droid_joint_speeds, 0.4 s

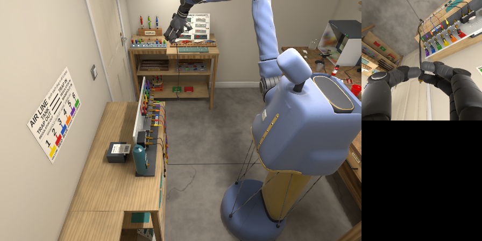R joints 169 32 -143 100 -84 34 80, 689 -413 1477, 32 -27 -91, 63 77 0, 1, tips 0 -14 160, 15 7 161, -15 13 162. Torso joints 651. Base. Camera 657 935 2076, -1 -73 -69, -100 1 0

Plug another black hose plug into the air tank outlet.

[-0.04, -0.02, 0.08, 0.06, 0.03, 0.00, 0.06, 1.00, 0.000, 0.000, 0.000, 0.000, 0.000, 0.000, 0.000, 0.000, 0.000, 0.001, 0.000, 0.000, 0.000]
